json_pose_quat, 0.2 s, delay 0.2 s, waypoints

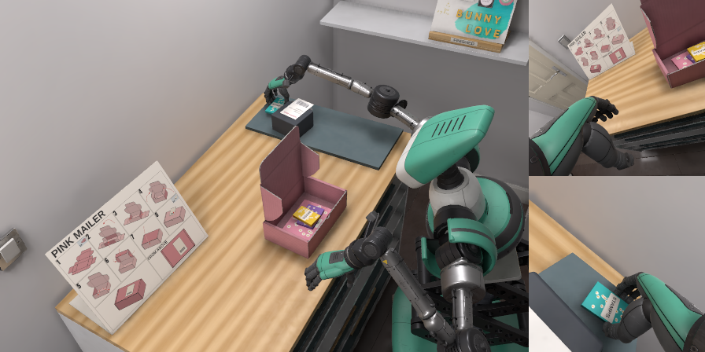R 735 -544 904, 2 0 -100, 95 -30 2, 51, tips 16 13 124, 21 78 125, 4 78 125, -13 77 122, -28 74 109. L 443 366 1017, 0 0 -100, -100 8 0, 77, tips 15 -1 125, 21 -93 126, 4 -93 125, -12 -93 121, -28 -95 107. Base. Camera 378 1180 2173, 18 -70 -69, -98 -17 -8
{"right": {"position": [0.735, -0.544, 0.904], "rotation": [0.006, 0.807, 0.591, 0.009], "gripper": 0.051, "thumb": [0.016, 0.013, 0.124], "index": [0.021, 0.078, 0.125], "middle": [0.004, 0.078, 0.125], "ring": [-0.013, 0.077, 0.122], "little": [-0.028, 0.074, 0.109]}, "left": {"position": [0.443, 0.366, 1.017], "rotation": [0.002, -0.679, 0.735, 0.000], "gripper": 0.077, "thumb": [0.015, -0.001, 0.125], "index": [0.021, -0.093, 0.126], "middle": [0.004, -0.093, 0.125], "ring": [-0.012, -0.093, 0.121], "little": [-0.028, -0.095, 0.107]}, "base": [0.000, 0.000, 0.000]}

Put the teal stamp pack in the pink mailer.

{"right": {"position": [0.735, -0.543, 0.940], "rotation": [0.004, 0.807, 0.591, 0.005], "gripper": 0.036, "thumb": [0.015, 0.027, 0.122], "index": [0.021, 0.070, 0.124], "middle": [0.004, 0.073, 0.124], "ring": [-0.013, 0.075, 0.122]}, "left": {"rotation": [0.001, -0.674, 0.739, -0.002], "index": [0.021, -0.092, 0.126]}}
